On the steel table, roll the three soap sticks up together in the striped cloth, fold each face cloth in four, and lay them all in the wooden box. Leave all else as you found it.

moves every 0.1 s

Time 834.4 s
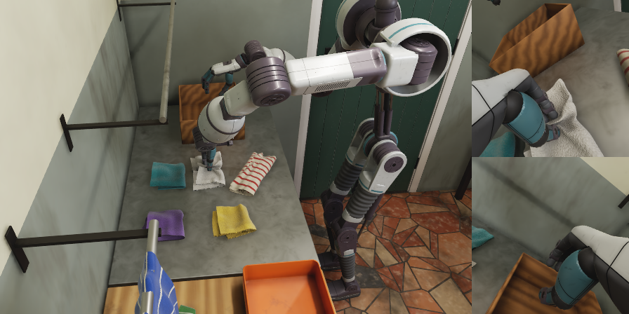C537 R478716663466594497406466491045t521525653i530590655m506591655e608732713 L474768595499600501514501401011t521465654i530434655m506433656e526630513

Lt502473492i499518493m501508495
Lt503472491i499517493m500509495
Li499517493m500509496
hold
Li499518493
Lt504474492m501509496
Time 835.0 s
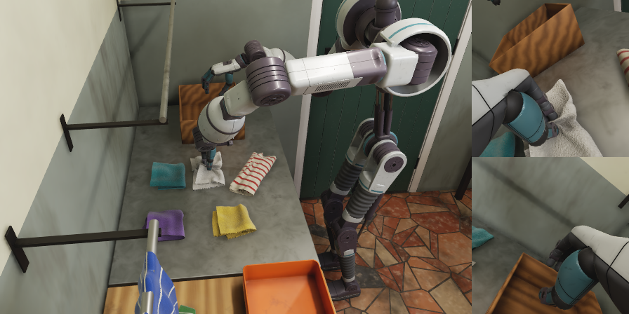C537 R478716663466594497406466491045t521525653i530590655m506591655e608732713 L474768595499600501514501401006t520461653i528436655m505435655e526630513

Li500519493
Lt504473492m501509496
Lt504472491i501519492m501510496
L500499500
L500496500
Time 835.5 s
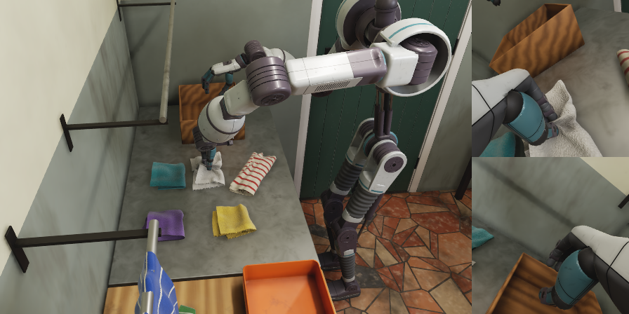C537 R478716663466594497406466491045t521525653i530590655m506591655e608732713 L474767596499600501514501401005t519462654i527436655m505436655e525630513

L499493500i501519492
L499490500
L500487500501500500500t504471491
L499485500
R500500500 L499484500
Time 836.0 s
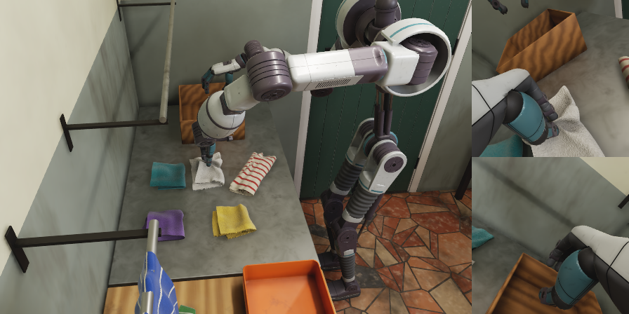C537 R478716663466594497407466491045t521525653i530590655m506591655e608732713 L473761595499600502514502401005t520462654i528436655m505436655e526625512

L499484500m502510495
L499482500501500500500
L499482500
L500488500
L500496500501500499500
